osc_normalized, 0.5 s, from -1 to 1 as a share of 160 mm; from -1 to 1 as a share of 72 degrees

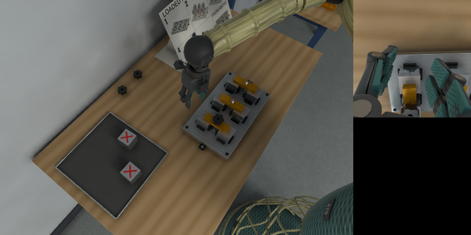R 692 -155 117, -2 0 -100, -37 -93 1, 56. Base. Camera 497 288 855, 24 -40 -88, -84 -55 2

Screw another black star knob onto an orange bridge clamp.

[0.809, -0.102, -0.192, 0.002, 0.000, 0.495, 0.01, 0.000, 0.000, 0.000]
